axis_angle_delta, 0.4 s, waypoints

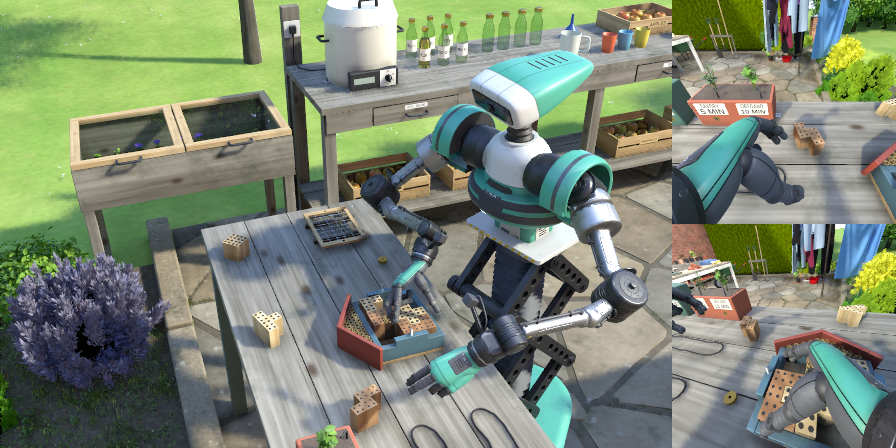R 443 70 103, 19 63 -75, 95 -30 -1, 96, tips 15 -12 123, 24 105 125, 7 106 126, -10 40 66, -22 39 59. L 605 300 147, 1 -58 -81, -100 -1 -1, 73, tips 15 -2 124, 24 -90 125, 6 -91 125, -10 -40 66, -21 -39 60. Base. Camera 1414 1174 1263, -48 -71 -52, -82 57 -4

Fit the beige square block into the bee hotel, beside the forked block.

right position: 0.0 0.0 0.0; gripper: 9.6; thumb: 0.0 0.1 0.0; index: 0.0 0.0 0.0; middle: 0.0 0.0 0.0; ring: 0.0 0.0 0.0; little: 0.0 0.0 0.0
left position: 0.0 0.0 0.0; gripper: 7.4; thumb: 0.0 0.0 0.0; index: 0.0 0.0 0.0; middle: 0.0 0.0 0.0; ring: 0.0 0.0 -0.1; little: 0.0 0.0 0.0
base: 0.0 0.0 0.0
